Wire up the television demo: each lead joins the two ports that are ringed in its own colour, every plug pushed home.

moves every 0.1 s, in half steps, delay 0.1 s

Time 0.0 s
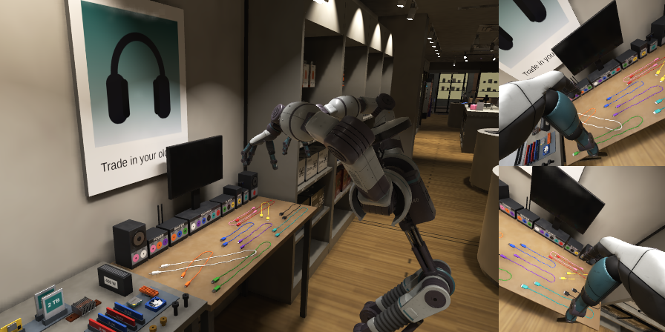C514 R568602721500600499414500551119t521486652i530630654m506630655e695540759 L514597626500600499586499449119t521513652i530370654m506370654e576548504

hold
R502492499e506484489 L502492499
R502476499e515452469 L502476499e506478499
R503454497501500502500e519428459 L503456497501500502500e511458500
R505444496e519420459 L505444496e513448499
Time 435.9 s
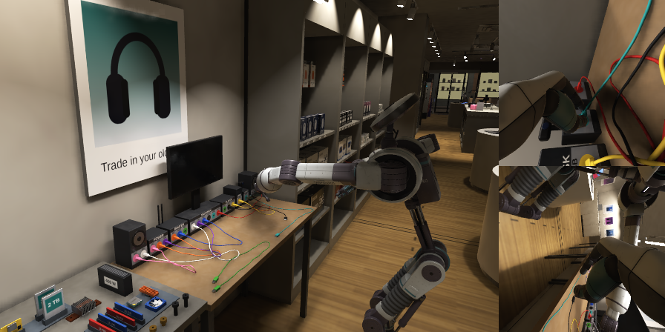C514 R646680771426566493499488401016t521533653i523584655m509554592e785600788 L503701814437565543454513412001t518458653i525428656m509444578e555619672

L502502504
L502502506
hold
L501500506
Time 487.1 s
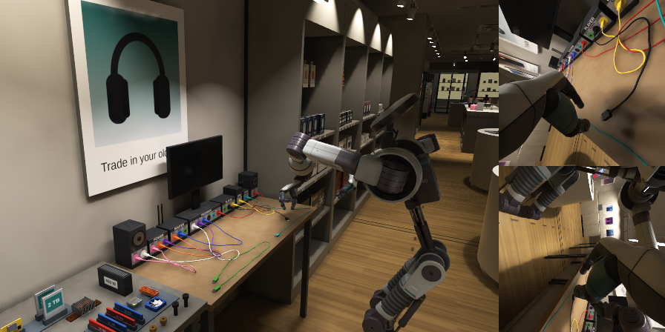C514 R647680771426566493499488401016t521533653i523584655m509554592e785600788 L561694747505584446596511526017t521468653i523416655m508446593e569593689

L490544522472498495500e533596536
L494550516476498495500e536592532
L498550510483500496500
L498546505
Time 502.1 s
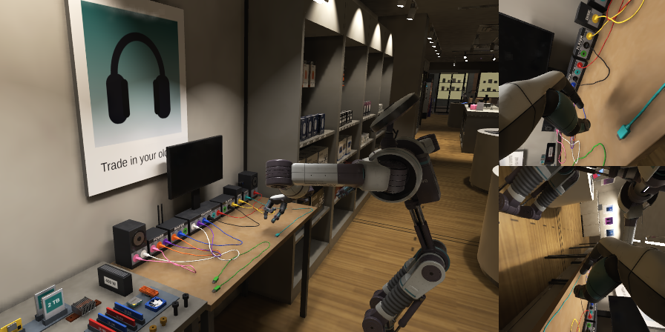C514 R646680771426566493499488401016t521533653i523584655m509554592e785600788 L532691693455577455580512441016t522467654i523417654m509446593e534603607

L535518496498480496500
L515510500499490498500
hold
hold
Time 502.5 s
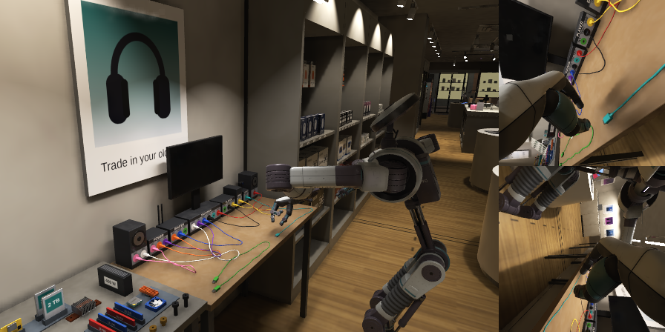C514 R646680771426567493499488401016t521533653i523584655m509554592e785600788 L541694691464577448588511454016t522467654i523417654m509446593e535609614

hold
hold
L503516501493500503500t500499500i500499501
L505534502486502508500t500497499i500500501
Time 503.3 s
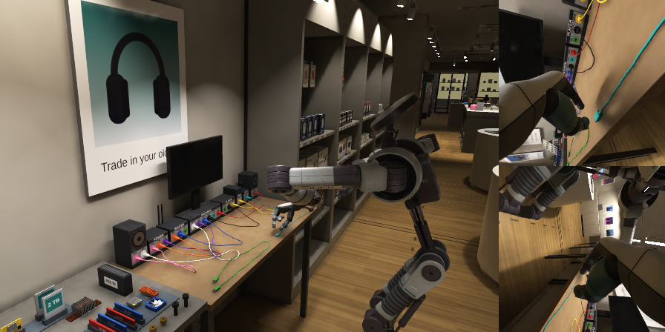C514 R646681771426567493499488401016t521533653i523584655m509554592e785600788 L542704692457566439587511451012t521465653i523418655m509445592e537615627

L500538500498500501500t500502500
L500532500
L500524500
L500518500
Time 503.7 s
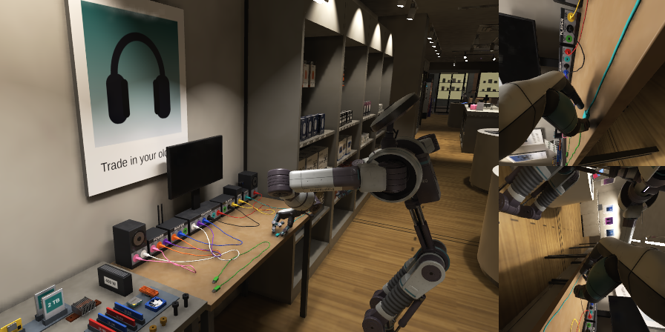C514 R646680771426567493499488401016t521533653i523584655m509554592e785600788 L542711692457565438587511451014t519466653i523418655m509446593e538620629

L499512498
Lt505501501
Lt506502501
Lt508502502
Lt506500501i500503500
Lt505496501i501506500
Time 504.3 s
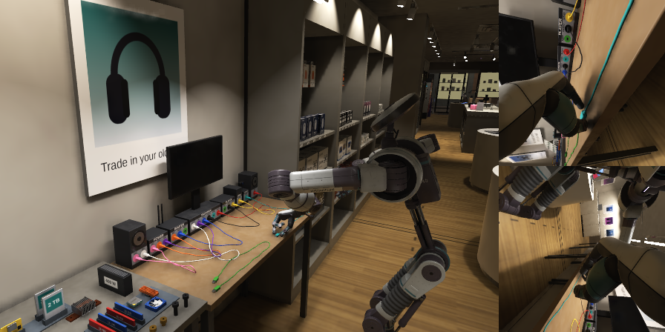C514 R647680771426566493499488401016t521533653i523584655m509554592e785600788 L543712692457565438587510451013t517465653i523418655m509446593e538620629

Lt505495501i501506500
Li501507500
Lt505494500i501507500
Lt505492500i501508500
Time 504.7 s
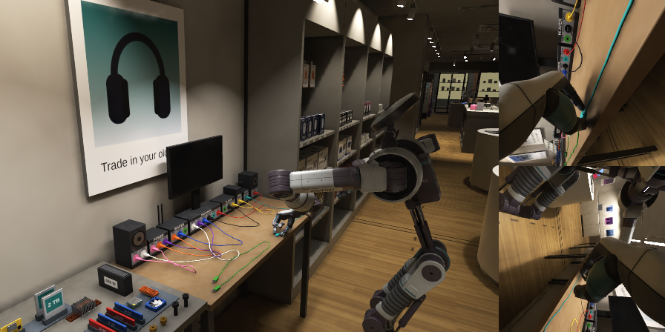C514 R647680771426566493499488401016t521533653i523584655m509554592e785600788 L543712692457565438587510451008t516463654i523423656m509446593e538621629

Li501509499
Lt504497500i501507499
Lt505492498i502511497m500500499
Lt505486495i503517494m500500496
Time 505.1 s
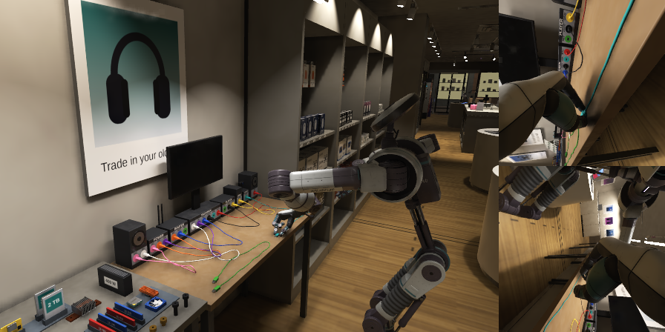C514 R647680771426566493499488401016t521533653i523584655m509554592e785600788 L543712692457565438586511451003t517459654i524426657m509446593e538620629

Lt506481494i504521492
Lm500500496
Lt505482495i504522493m500500496
Lm500500496
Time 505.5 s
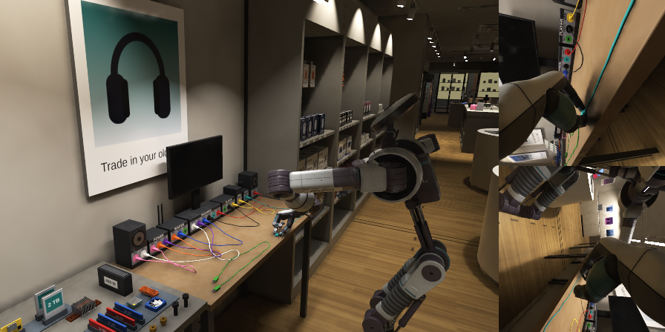C514 R647680771426566493499488401016t521533653i523584655m509554592e785600788 L542712692456565438586512451001t518458653i524427656m509446588e538620629

hold
L499504498m500500496
L497486499498502496500
L491464500499506498500m500500496e493464488
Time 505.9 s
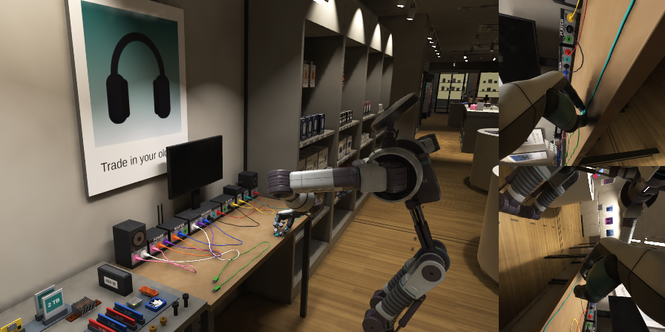C514 R647681771426566493499488401016t521533653i523584655m509554592e785600788 L542711692456565438586511451001t518458653i525427656m509446584e537620628

L473438507500518500500t505484495i502518493m500500496e490434476
L455430517500530500500t504489497i501513495m500499497e487418460
L437438525500540500500t504490497i501512496m500499498e489416444
L425456528500548500500t504486497i501512496m500499499e492426431
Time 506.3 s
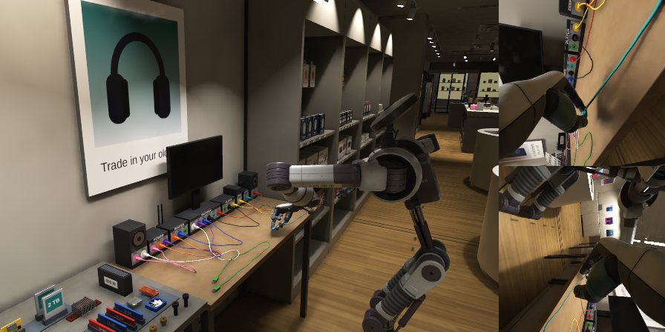C514 R646680771426566493499488401016t521533653i523584655m509554592e785600788 L536700694449565444579511440002t518459653i525429656m509445579e536608624

L419470529500554500500t504484496i502514496e495440417
L418484527499554498500t504483496i502516495e496476399
L416490528502554499500t504481495i503518494e498514381
L413492527503554501500t504480494i503520493e503520385
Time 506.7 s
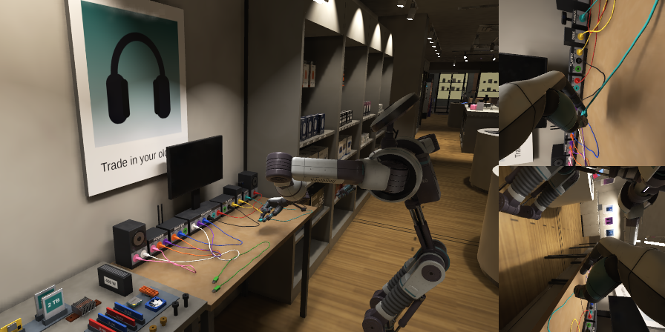C514 R646681771426566492499488401016t521533653i523584655m509554592e785600788 L519694701432565465553509416003t518459654i524428656m509444579e534597608

L412496527503556501500e508504407
L411500530502556499500t505481494e508492429
L408502533502556499500e507492447
L405510532502556499500e506504463
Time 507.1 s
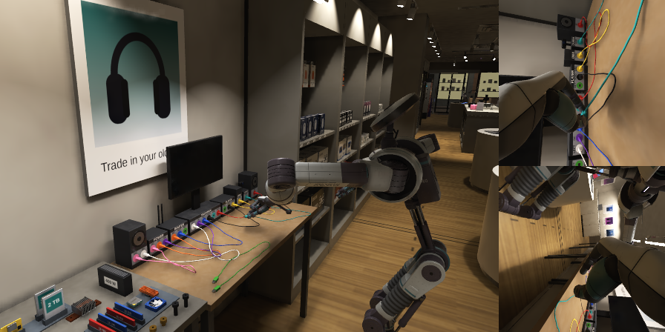C514 R646680771426566493499488401016t521533653i523584655m509554592e785600788 L500692709424565494517510402002t518459654i524428656m509444579e535598590

L400508535502556499500e503518477
L395514535502554499500e499544494
L398522536502548499500
L400522537500542500500
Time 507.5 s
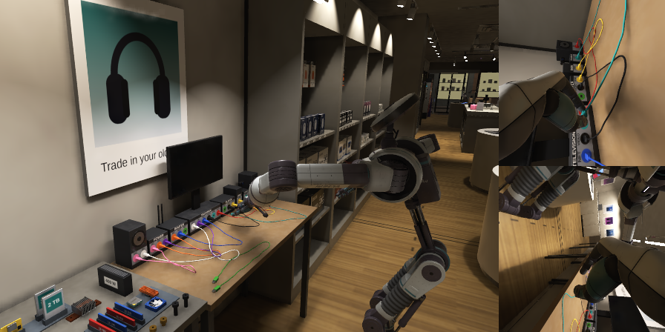C514 R647681771426567493499488401016t521533653i523584655m509554592e785600788 L480694718428565524477510403002t518459653i524428656m509444579e536601586

L416526532500530500500
L433528527502520499500
L453526523502510499500
L468518516501504502500
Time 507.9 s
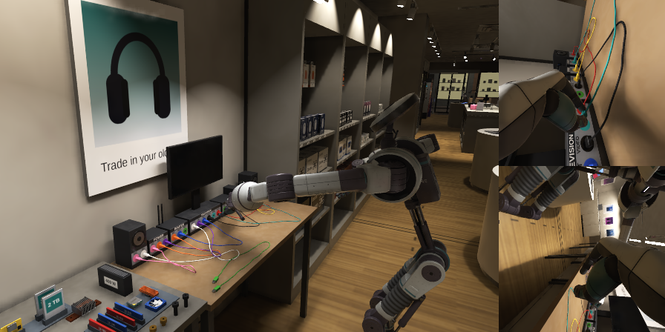C514 R646680771426567493499488401016t521533653i523584655m509554592e785600788 L460700726436566541454510412002t518459653i524428656m509444579e535618597

L484510509t504483495i503517494
L496504502500500500500t504488497i502512496
Lt504490498i502511497
L500498500
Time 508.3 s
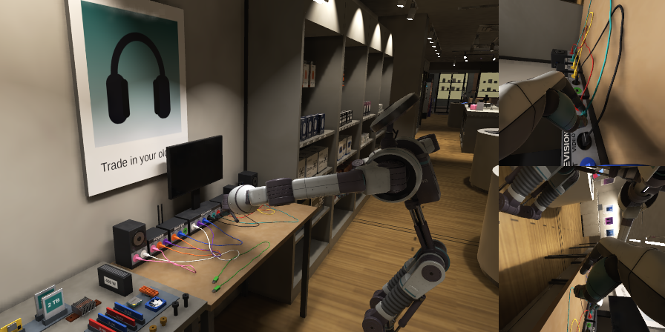C514 R646680771426567493499488401016t521533653i523584655m509554592e785600788 L458702727437565541453510412003t518459654i524428656m509444579e535620599

hold
L500502500502500499500t503488497
L498500501507500497500t503487496i502512496
L494500502512502493500
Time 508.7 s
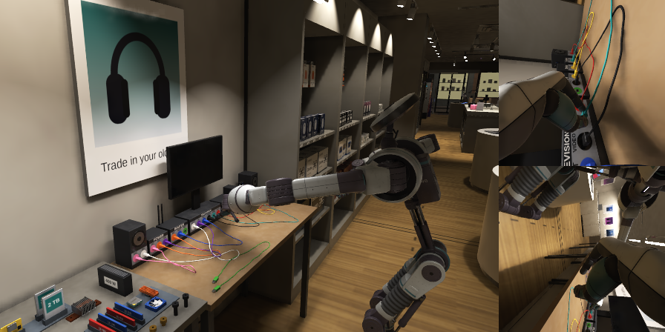C514 R646680771426566493499488401016t521533653i523584655m509554592e785600788 L458702727437565542453511412003t518460654i524428656m509444579e535621599

L492500501516502491500
L493502503516500491500
L494502501511500495500t503486497i501513496
L496500502t503487497i501512496
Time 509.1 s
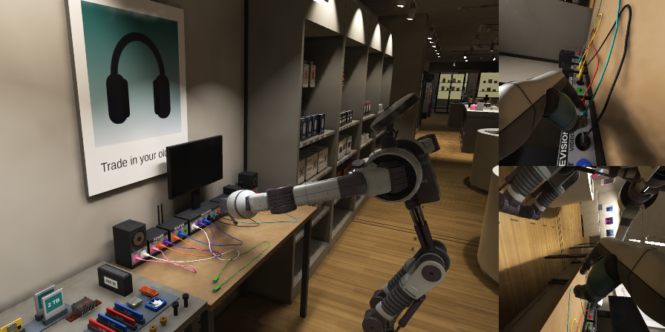C514 R646680771426567493499488401016t521533653i523584655m509554592e785600788 L457702728441565548454522414003t518459653i525428656m509444579e537629598

L498500501
L500500504
L497500503
L496500500
